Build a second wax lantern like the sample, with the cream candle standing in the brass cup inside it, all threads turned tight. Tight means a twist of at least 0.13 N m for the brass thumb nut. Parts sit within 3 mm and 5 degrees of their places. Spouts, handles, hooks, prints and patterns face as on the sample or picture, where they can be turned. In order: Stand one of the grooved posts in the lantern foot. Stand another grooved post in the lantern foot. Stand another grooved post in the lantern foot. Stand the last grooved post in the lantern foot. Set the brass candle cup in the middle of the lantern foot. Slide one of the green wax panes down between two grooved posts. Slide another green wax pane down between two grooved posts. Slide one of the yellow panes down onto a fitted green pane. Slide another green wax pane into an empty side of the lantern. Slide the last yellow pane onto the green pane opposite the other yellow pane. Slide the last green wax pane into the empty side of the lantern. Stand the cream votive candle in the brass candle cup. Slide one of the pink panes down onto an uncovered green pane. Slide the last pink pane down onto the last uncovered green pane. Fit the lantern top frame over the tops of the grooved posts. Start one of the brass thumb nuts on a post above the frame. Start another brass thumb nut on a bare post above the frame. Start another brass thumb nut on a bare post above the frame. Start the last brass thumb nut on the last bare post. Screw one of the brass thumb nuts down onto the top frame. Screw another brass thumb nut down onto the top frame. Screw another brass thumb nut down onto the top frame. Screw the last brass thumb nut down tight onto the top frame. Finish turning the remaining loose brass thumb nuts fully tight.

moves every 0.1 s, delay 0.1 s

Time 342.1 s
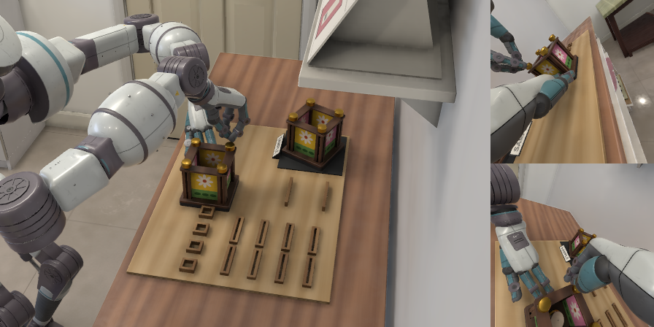C538 R490741582500600502584499554000t520564648i534559654m508571654e403707474 L478778614519598497479507598034t573372592i538324621m507311627e419755741

R506491492t502471506i501522502m501511501 Li505506506
R505497492t503473506i501517502
R505499492i500507500 Lm504508508
R504500495
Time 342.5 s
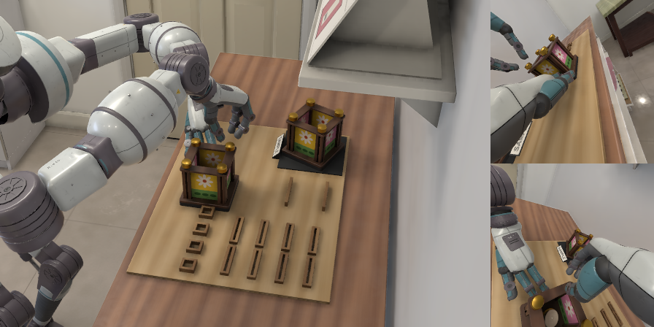C538 R492738579500600503584498554023t521537653i534580655m509582655e402706474 L478778614519598497479507597034t573372592i538324620m507311626e420755741

Li505506506m504508508
Lm503507508
hold
R500501499 L498507501
R500506499 L498500501508504501500
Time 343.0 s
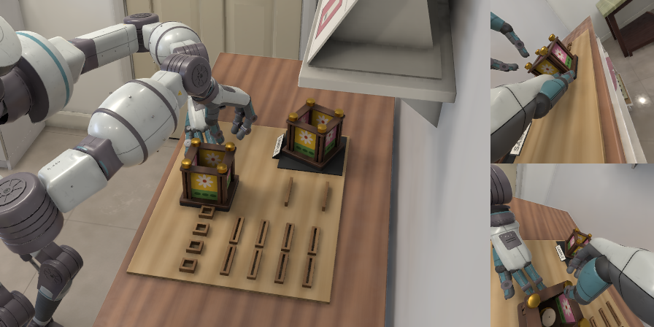C538 R493738578500600503584498554029t522533653i534582654m509582655e402707473 L478778614519598497479507597035t573372592i538324620m507311626e419755741

R500511499500500499500e498503497 L498493500508505501500
R499514499e498504496 L502491499507505501500i503505505
R499513500e499506497 L505493499505504501500m503506505
R500509500e500504499 L508498499m502502502
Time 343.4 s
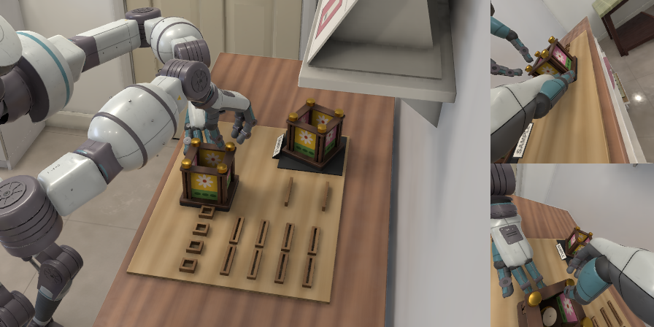C538 R493742577501600502584498554029t522533653i534582654m509582655e402708472 L478775614518598500482503598030t573372592i541328625m508315631e422749740

R501503500 L509503499502503500500i498496497m501500500
L506508500i496494495m499501501
L502511500i496495495m498501501
L501514500m497500500
